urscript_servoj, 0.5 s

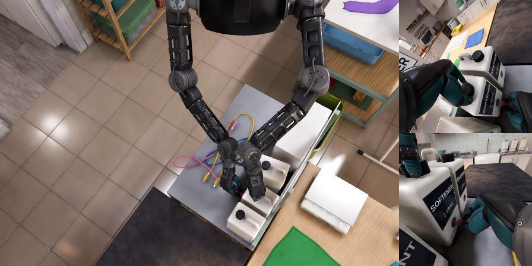R joints 39 2 -57 53 -8 -40 110, 681 35 54, 32 53 -78, 86 -52 0, 2, tips 14 35 124, 16 59 126, 7 45 63, -10 43 56. L joints 83 11 -104 58 52 -66 74, 712 92 195, -3 13 -99, -97 -26 -1, 19, tips 14 -22 124, 15 -70 125, 6 -43 73, -10 -40 65. Torso joints 526. Base. Camera 1067 -32 1638, -38 -8 -92, -8 100 -5
servoj([0.6812, 0.0367, -0.9928, 0.9245, -0.1422, -0.6902, 1.9141]) # right
rq_move(250) # right
set_thumb([0.014, 0.035, 0.124]) # right
set_index([0.016, 0.059, 0.126]) # right
set_middle([0.007, 0.045, 0.063]) # right
set_ring([-0.010, 0.043, 0.056]) # right
servoj([1.4417, 0.1902, -1.8149, 1.0052, 0.9031, -1.1531, 1.2969]) # left
rq_move(203) # left
set_thumb([0.014, -0.022, 0.124]) # left
set_index([0.015, -0.070, 0.125]) # left
set_middle([0.006, -0.043, 0.073]) # left
set_ring([-0.010, -0.040, 0.065]) # left
set_torso([0.526])
set_base([0.000, 0.000, 0.0000])

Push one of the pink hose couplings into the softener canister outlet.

servoj([0.7304, -0.0634, -1.0352, 0.8203, -0.2248, -0.8055, 2.0830]) # right
rq_move(255) # right
set_thumb([0.021, 0.068, 0.108]) # right
set_index([0.023, 0.025, 0.107]) # right
servoj([1.4224, 0.1837, -1.8230, 1.0104, 0.8838, -1.1495, 1.3215]) # left
rq_move(246) # left
set_thumb([0.016, -0.034, 0.122]) # left
set_index([0.017, -0.056, 0.122]) # left
set_middle([0.006, -0.043, 0.067]) # left
set_ring([-0.010, -0.040, 0.059]) # left
